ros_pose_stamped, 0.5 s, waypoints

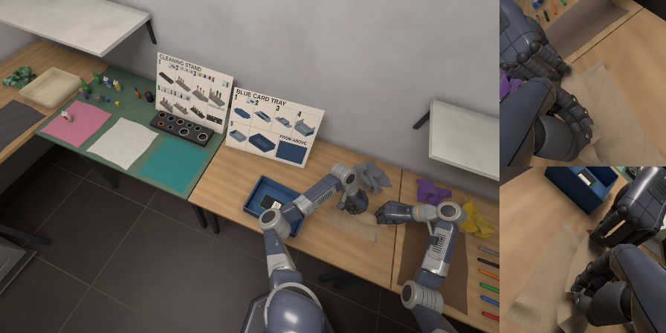R 546 -105 93, 0 1 -100, 3 100 1, 0, tips 17 46 122, 23 56 126, 4 52 124, -12 49 122, -28 51 109. L 543 29 90, -1 1 -100, -1 100 1, 0, tips 15 -45 121, 21 -57 125, 4 -54 124, -12 -51 122, -28 -53 110. Base. Camera 61 334 1004, 48 15 -86, 37 -93 5
right_pose: {position: {x: 0.5464, y: -0.1055, z: 0.0926}, orientation: {x: 0.014, y: 1.000, z: 0.003, w: 0.000}}
right_gripper: {position: 0.0000}
right_thumb: {thumb_x: 0.0167, thumb_y: 0.0457, thumb_z: 0.1219}
right_index: {index_x: 0.0227, index_y: 0.0557, index_z: 0.1257}
right_middle: {middle_x: 0.0039, middle_y: 0.0521, middle_z: 0.1242}
right_ring: {ring_x: -0.0124, ring_y: 0.0489, ring_z: 0.1215}
right_little: {little_x: -0.0276, little_y: 0.0505, little_z: 0.1093}
left_pose: {position: {x: 0.5432, y: 0.0293, z: 0.0902}, orientation: {x: 0.004, y: -1.000, z: -0.003, w: 0.003}}
left_gripper: {position: 0.0000}
left_thumb: {thumb_x: 0.0150, thumb_y: -0.0450, thumb_z: 0.1214}
left_index: {index_x: 0.0207, index_y: -0.0566, index_z: 0.1252}
left_middle: {middle_x: 0.0036, middle_y: -0.0540, middle_z: 0.1239}
left_ring: {ring_x: -0.0124, ring_y: -0.0512, ring_z: 0.1217}
left_little: {little_x: -0.0280, little_y: -0.0535, little_z: 0.1096}
base: {forward: 0.0000, left: 0.0000, turn_left: 0.000}

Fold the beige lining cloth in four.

right_pose: {position: {x: 0.5065, y: -0.0998, z: 0.0469}, orientation: {x: 0.013, y: 1.000, z: 0.004, w: -0.002}}
right_thumb: {thumb_x: 0.0175, thumb_y: 0.0614, thumb_z: 0.1147}
right_index: {index_x: 0.0203, index_y: 0.0411, index_z: 0.1197}
right_middle: {middle_x: 0.0047, middle_y: 0.0479, middle_z: 0.1216}
left_pose: {position: {x: 0.5121, y: 0.0355, z: 0.0452}, orientation: {x: 0.004, y: -1.000, z: -0.003, w: 0.004}}
left_gripper: {position: 0.0004}
left_thumb: {thumb_x: 0.0176, thumb_y: -0.0602, thumb_z: 0.1142}
left_index: {index_x: 0.0200, index_y: -0.0437, index_z: 0.1202}
left_middle: {middle_x: 0.0040, middle_y: -0.0504, middle_z: 0.1222}
left_ring: {ring_x: -0.0124, ring_y: -0.0511, ring_z: 0.1217}
left_little: {little_x: -0.0271, little_y: -0.0538, little_z: 0.1096}
base: {forward: 0.0000, left: 0.0002, turn_left: 0.000}
